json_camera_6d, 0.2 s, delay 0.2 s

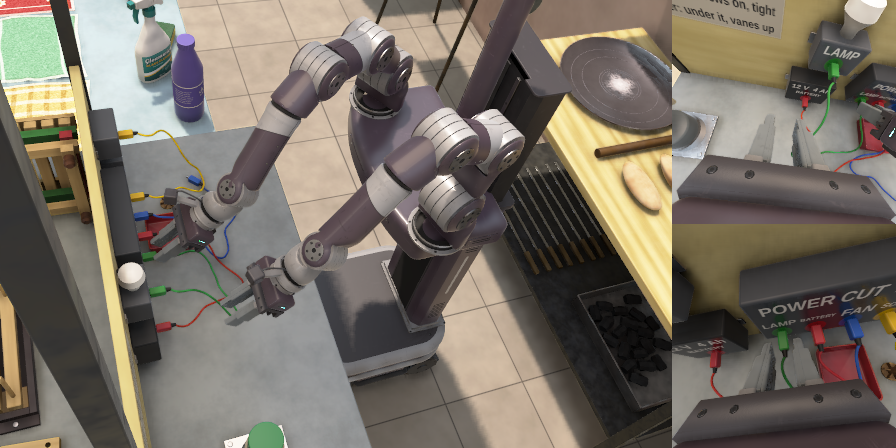R -360 51 1370, -76 52 38, -31 -81 49, 27. L -191 161 1229, -77 51 39, -30 -82 49, 27. Base. Camera 1324, 14 -55 -82
{"right": {"position": [-0.360, 0.051, 1.370], "rotation": [-0.566, -0.258, -0.783, -0.310, -0.814, 0.492], "gripper": 0.027}, "left": {"position": [-0.191, 0.161, 1.229], "rotation": [-0.565, -0.259, -0.783, -0.299, -0.820, 0.487], "gripper": 0.027}, "base": [0.000, 0.000, 0.000]}

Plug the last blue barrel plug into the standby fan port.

{"right": {"position": [-0.299, -0.003, 1.394], "rotation": [-0.620, -0.361, -0.696, -0.125, -0.831, 0.542], "gripper": 0.027}, "left": {"position": [-0.191, 0.160, 1.228], "rotation": [-0.566, -0.259, -0.783, -0.299, -0.820, 0.488], "gripper": 0.027}, "base": [0.000, 0.000, 0.000]}
